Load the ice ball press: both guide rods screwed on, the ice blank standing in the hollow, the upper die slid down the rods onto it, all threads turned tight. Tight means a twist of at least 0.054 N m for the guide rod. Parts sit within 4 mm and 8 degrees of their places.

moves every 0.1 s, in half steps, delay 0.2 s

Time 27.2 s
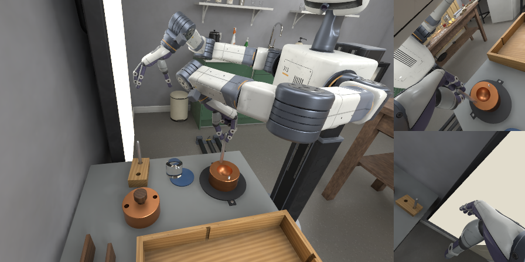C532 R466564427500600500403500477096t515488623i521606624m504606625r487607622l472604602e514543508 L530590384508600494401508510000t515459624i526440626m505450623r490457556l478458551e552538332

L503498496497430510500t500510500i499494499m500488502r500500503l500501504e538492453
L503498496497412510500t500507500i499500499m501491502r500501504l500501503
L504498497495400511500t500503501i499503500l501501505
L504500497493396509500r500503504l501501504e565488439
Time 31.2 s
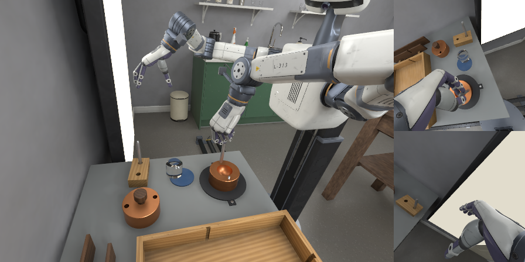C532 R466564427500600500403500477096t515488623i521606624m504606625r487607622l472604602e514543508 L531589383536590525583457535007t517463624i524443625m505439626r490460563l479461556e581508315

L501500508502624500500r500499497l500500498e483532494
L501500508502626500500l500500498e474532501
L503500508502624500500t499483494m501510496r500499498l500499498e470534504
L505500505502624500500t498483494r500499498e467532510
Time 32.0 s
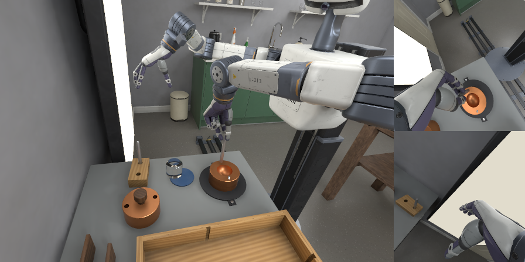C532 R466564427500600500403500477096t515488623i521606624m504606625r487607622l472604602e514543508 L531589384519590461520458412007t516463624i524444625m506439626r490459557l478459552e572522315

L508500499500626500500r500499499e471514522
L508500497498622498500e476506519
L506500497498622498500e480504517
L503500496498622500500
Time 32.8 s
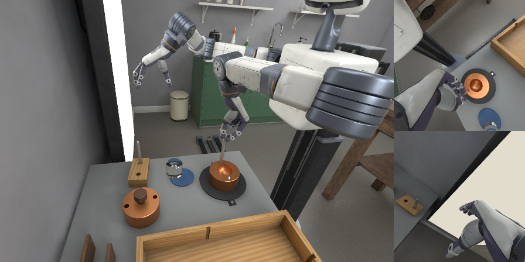C532 R466564427500600500403500477096t515488623i521606624m504606625r487607622l472604602e514543508 L531589384459590488409458496006t515463624i524445625m505440626r490457556l478458551e563528320

L500500498500540502500
hold
L500500502498502502500
hold
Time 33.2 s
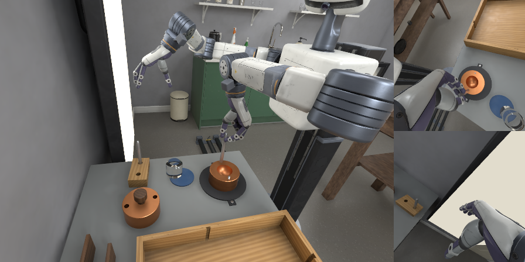C532 R466564427500600500403500477096t515488623i521606624m504606625r487607622l472604602e514543508 L531589383458591508416459536005t515463624i524445625m505440626r490457556l478458551e564528320

L500500502500500502500
Lt499490497i499503499m501506498
L500500502500496502500t499500500i500501500m500501500
L500500502500490502500t500502500i500498500m500498500
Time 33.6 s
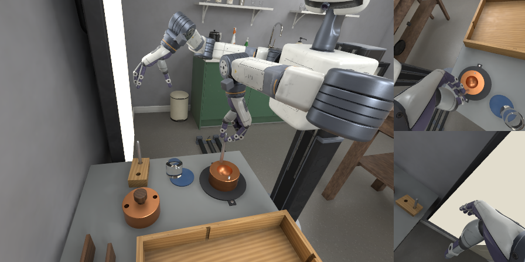C532 R466564427500600500403500477096t515488623i521606624m504606625r487607622l472604602e514543508 L531589384458591507417459537006t515463624i524445625m505440626r490457556l478458551e563528320

L500500502500480502500t500504500i500496500m499495500
L501500504500462502500t500504500i500496500
L501500504500438500500i500497500m500499500e497492506
L499500504500416500500
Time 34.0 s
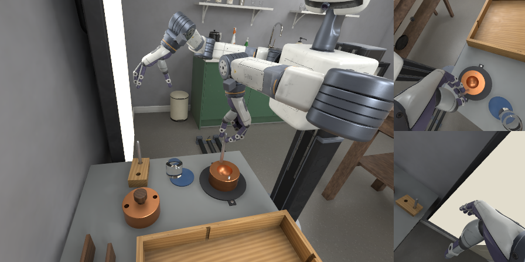C532 R466564427500600500403500477096t515488623i521606624m504606625r487607622l472604602e514543508 L531589384457590503414458528013t515466625i524442625m505436626r490457556l478458551e563528320

L497498504500398500500i500498500r500501502l500501501
L497500504500388500500t500501500r500503503l501503503e506494497
L495500505500384500500i500498501m501500500r500502506l501502505
L494500503500384500500r500501504
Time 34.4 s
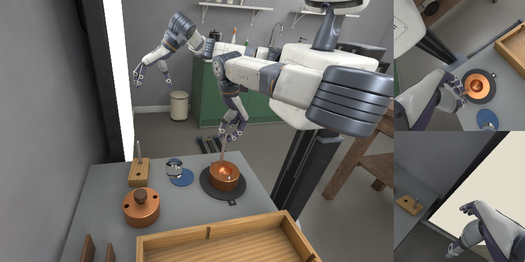C532 R466564427500600500403500477096t515488623i521606624m504606625r487607622l472604602e514543508 L531589384464590477414458472016t515469625i524439625m505436626r490458557l478459552e563527321

L494500503500382500500l500500502e522488483
L492500501500382502500r500500502l500500502
L492498499500384502500r500500502
L494500499500384500500r500500502e532482480
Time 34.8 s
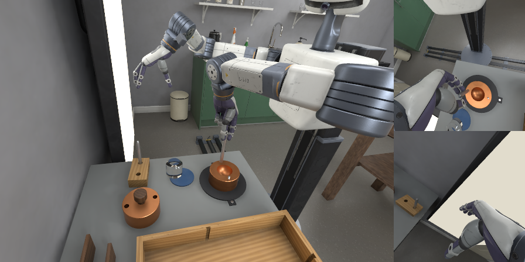C532 R466564427500600500403500477096t515488623i521606624m504606625r487607622l472604602e514543508 L531589384493590457463458417018t515469625i524437626m506436626r490460562l478461556e566526319

L496500497500382500500r500500502l501500502
L496500497500382500500r500500502e536472483
L497500494500382500500r500500502
L497500494500382500500l500500501
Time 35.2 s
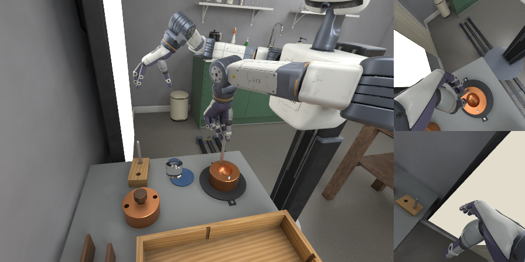C532 R466564427500600500403500477096t515488623i521606624m504606625r487607622l472604602e514543508 L531589383526590465536458417018t515469625i524437626m506436626r490460564l479461558e572522315

L499500494500382500500e529470494
L499500494500382500500
L501500494498382500500e519460508
L503500494498384500500
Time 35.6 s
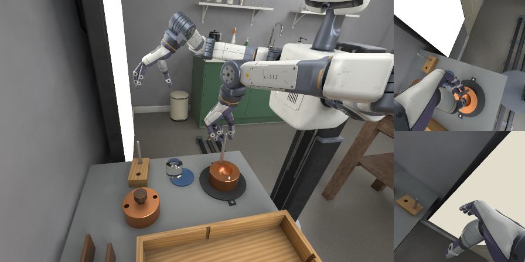C532 R466564427500600500403500477096t515488623i521606624m504606625r487607622l472604602e514543508 L531589383543590496586458471018t515469625i524437626m506436626r490460566l479461560e578516312

L503498496500382500500e505460522
L503500496500382500500
L505500495500382500500e490460534
L506500497500392500500
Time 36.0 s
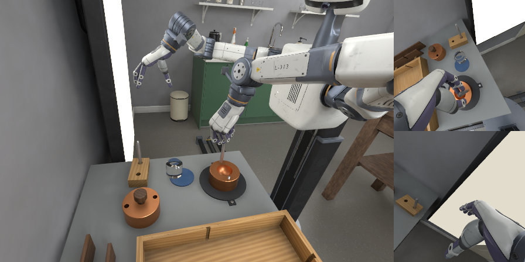C532 R466564427500600500403500477096t515488623i521606624m504606625r487607622l472604602e514543508 L531589383532590529580458543018t515469625i524437626m506436626r490460566l479461560e582509314

L504500499500410500500
L502500500500440498500
L500500500500470498500
hold
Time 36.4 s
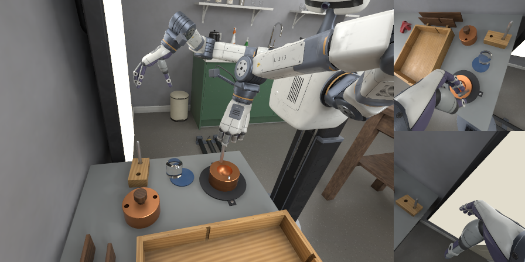C532 R466564427500600500403500477096t515488623i521606624m504606625r487607622l472604602e514543508 L531589384505590543533458585018t515469625i524437626m506436626r490460566l479461560e579502320

hold
hold
L502500500500502500500t500494500i500507500m500506500
L502500500500504500500
L500500500500506500500t500494499i499508499m500506499
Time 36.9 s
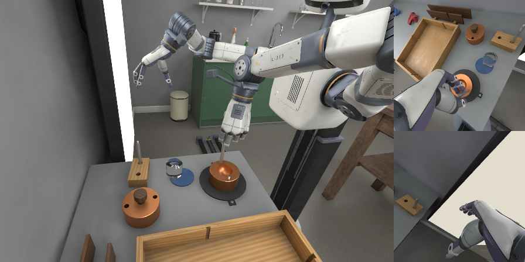C532 R466564427500600500403500477096t515488623i521606624m504606625r487607622l472604602e514543508 L531589384503590543526458587017t515469625i524438626m506437626r490460566l479461560e578501322

L500500502500510500500t500496500i499502499m500501499
L498500502500520500500t501492498i498506498m500505498r500500499l500500499e505500495
L498500502500536500500t502485494i498510496m500509496r500500497l501500497
L496500503500558500500t502480492i497513495m499512495
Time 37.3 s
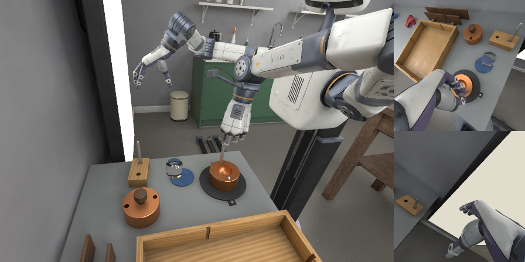C532 R466564427500600500403500477096t515488623i521606624m504606625r487607622l472604602e514543508 L531589383505590543531458585009t515464625i524442626m506440626r490460566l479461560e579502321

L494500503502578500500m499512494r500500497l501499497e513524474
L495500505502598500500r500500497l501500497
L495498507502612500500i498512496r500500497l500500498
L497498506502618500500r500500497l500500498e503536475
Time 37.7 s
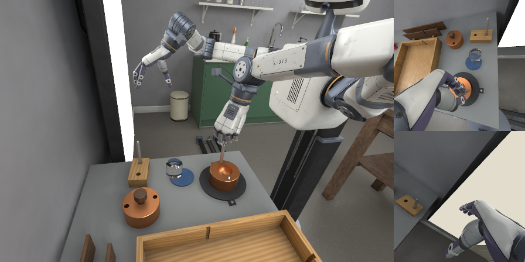C532 R466564427500600500403500477096t515488623i521606624m504606625r487607622l472604602e514543508 L531589383524590536565458563006t515463624i524443626m505441626r490460562l479461556e580505318

L497500506502622500500
L499500508502622500500t501482493r500499497l500499498
L501498508502622500500e481536494
L503498508502622500500t502484494i497510496m501508497l500499498e474530503
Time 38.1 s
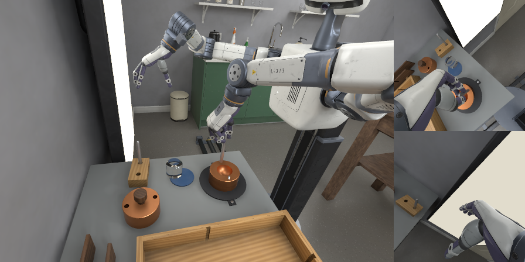C532 R466564427500600500403500477096t515488623i521606624m504606625r487607622l472604602e514543508 L531589383543590507590458494005t515462624i524444626m505442625r490460559l479461554e581512313

L503500510500622500500t502483493m501508496r499499499e469528508
L505500507500622500500t501488496i498509497m501506498l500499499e465528513
L507498507500622498500t501485494i498510496m500506497r500499499e464528515
L509498505500622498500t501483494i497511496m500507497r500498499e464524519
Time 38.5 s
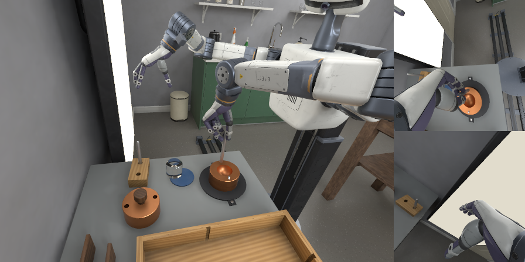C532 R466564427500600500403500477096t515488623i521606624m504606625r487607622l472604602e514543508 L531589383533590472555458428005t516463624i524443626m505443625r490459557l478459551e576519313

L511500505500620498500t501481493i497512496m500508496e466522519
L510498503500622498500e468516520
L510498501500620498500i497512495e471512522
L510500499500620498500e476512517
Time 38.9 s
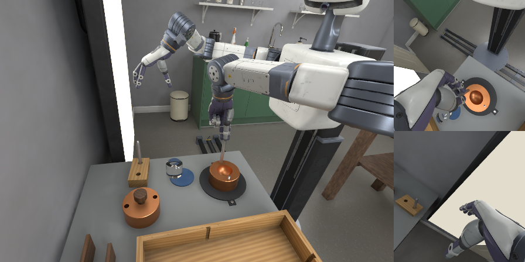C532 R465564427500600500403500477096t515488623i521606624m504606625r487607622l472604602e514543508 L531589384501590457482458411004t516462624i525444626m505443625r490457556l478459551e569524316

L510498497498620500500e482506515
L509498495498620500500e485506512
L507498493498622500500e491504507
L505498491498620500500e496504503
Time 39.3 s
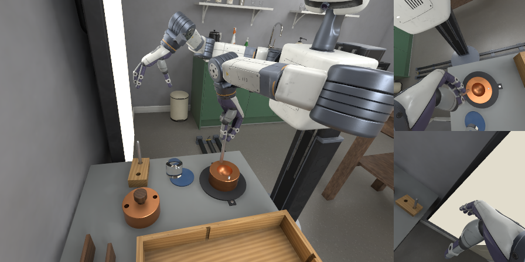C532 R465564427500600500403500477096t515488623i521606624m504606625r487607622l472604602e514543508 L531589384468590471421458455004t515463624i525444626m505443625r490457556l478459551e564526320

L503498492498618500500e501506496
L503498492498600500500t501484494i497510497m501506497e505504493
L501498494500572500500t501487495i498508497m501505498e507500493
L499498496500540500500t501485494i497509496m500506497
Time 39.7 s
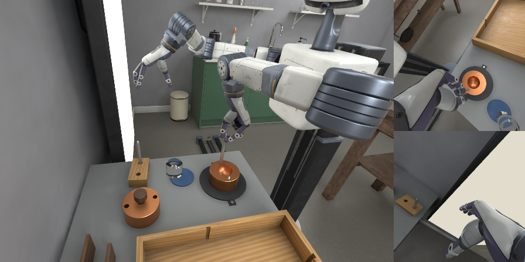C532 R466564427500600500403500477096t515488623i521606624m504606625r487607622l472604602e514543508 L531589384458590504414458529004t515463624i525444626m505443625r490457556l478459551e563528320

Lt501483494i497511496m500507497
Lt501481492m500508496
hold
Li497512495
